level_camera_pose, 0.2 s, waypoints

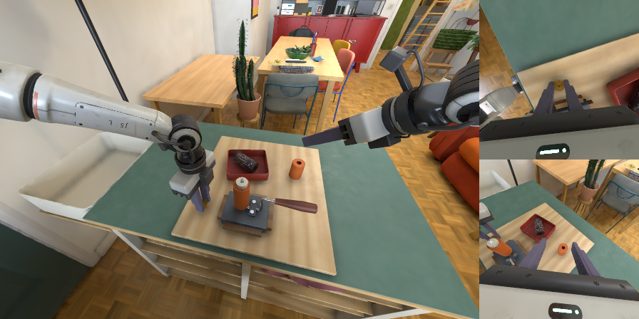R 203 264 358, -30 71 63, 90 0 44, 66. L -112 464 292, 0 100 0, 38 0 93, 26. Base. Camera 504, 0 69 72, 100 0 0
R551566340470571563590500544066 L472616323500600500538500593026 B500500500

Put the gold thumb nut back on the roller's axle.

L472609323500600500538500593017
